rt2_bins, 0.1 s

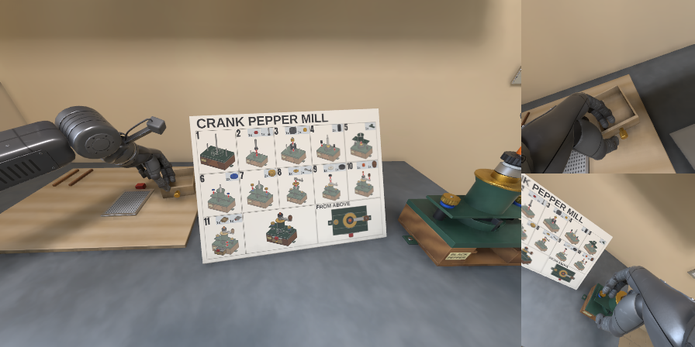R 402 -320 304, 0 0 -100, 100 1 0, 36, tips 15 21 124, 23 72 125, 6 72 126, -10 40 66, -21 39 60. L 653 255 70, 6 -25 -97, -98 -22 0, 22, tips 15 -28 124, 24 -65 125, 6 -65 125, -10 -40 66, -22 -39 60. Base. Head 0 17. Camera 217 0 365, 85 0 -52, 0 -100 0

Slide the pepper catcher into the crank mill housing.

0 128 128 128 128 128 128 161 128 128 128 128 128 128 128 128 128 128 128 128 128 128 128 130 129 125 127 129 129 197 128 128 128 128 128 128 128 128 128 128 128 128 128 128 128 128 128 128 128 128
